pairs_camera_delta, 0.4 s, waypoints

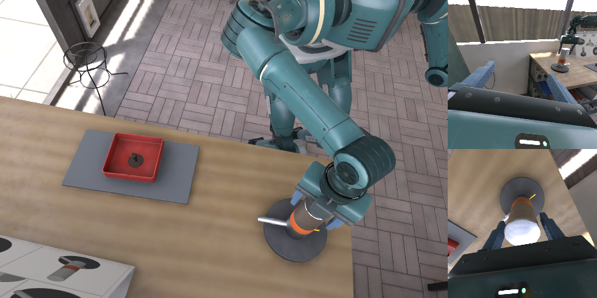R 180 125 585, -7 51 86, 79 55 -26, 71. L 700 -165 655, -43 80 -41, -89 -29 36, 110. Base. Camera 1504, 6 -50 -86

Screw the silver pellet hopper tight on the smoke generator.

R: position x=+0 y=+1 z=+0 rotation rx=+0.2 ry=-2.0 rz=-3.6 grip=-55 | L: position x=+0 y=+0 z=+0 | base forward=+0 left=+0 turn_left=+0.0
